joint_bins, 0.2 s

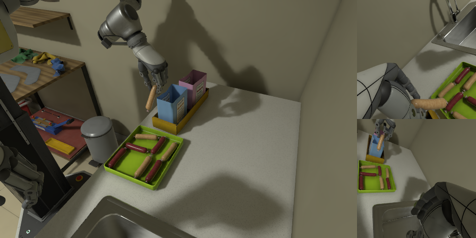R joints 35 61 -27 127 69 -73 14, 579 -239 271, 0 0 -100, 70 71 0, 31, tips 15 27 134, 25 74 136, 6 74 135, -11 75 132. L joints 55 70 -71 131 36 -66 72, 586 229 220, 1 4 -100, -98 21 0, 8, tips 16 -32 135, 17 -67 135, 7 -47 77, -11 -44 68. Torso joints 916. Base. Camera 929 -298 607, -33 69 -64, 91 42 -1

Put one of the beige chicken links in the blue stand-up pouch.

128 128 128 128 128 128 128 76 128 128 128 128 128 128 128 128 128 128 128 128 121 147 134 125 135 141 123 0 128 128 128 128 128 128 128 128 128 128 128 128 128 128 128 128
